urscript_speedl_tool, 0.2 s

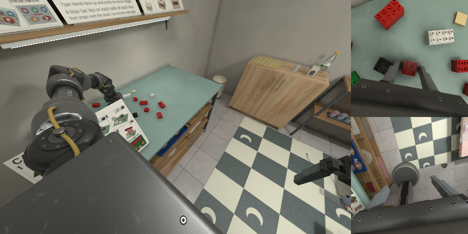R 331 285 36, 0 100 0, 77 0 -64, 110. L -450 623 713, -8 93 37, 98 0 20, 52. Base. Head 40 47. Camera 638, 1 74 68, 100 -1 0

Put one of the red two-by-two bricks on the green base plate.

speedl(in_tool([0.000, 0.000, 0.000, 0.00, 0.00, 0.00]), a=5) # right
rq_move(0) # right
speedl(in_tool([0.012, 0.002, -0.028, -0.01, -0.01, 0.01]), a=5) # left
rq_move(135) # left
set_base([0.000, 0.000, 0.00])
set_head([0.00, 0.00])
